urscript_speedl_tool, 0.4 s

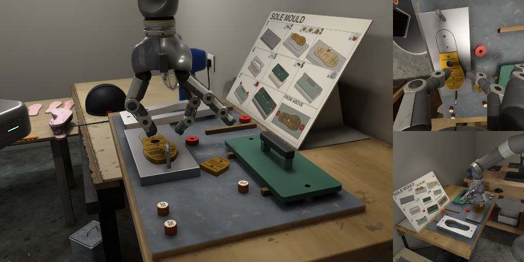R -70 251 681, 0 100 0, 99 0 14, 35, tips 0 -30 176, 30 122 159, 0 28 178, -30 124 157. Base. Camera 332, -1 36 93, 100 3 0

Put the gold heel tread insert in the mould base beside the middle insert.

speedl(in_tool([-0.085, 0.108, -0.005, -0.02, 0.00, 1.27]), a=5)
rq_move(196)
set_thumb([0.000, 0.000, 0.000])
set_index([0.000, 0.002, -0.003])
set_middle([0.000, 0.000, 0.000])
set_ring([0.000, 0.000, 0.000])
set_base([0.000, 0.000, 0.000])
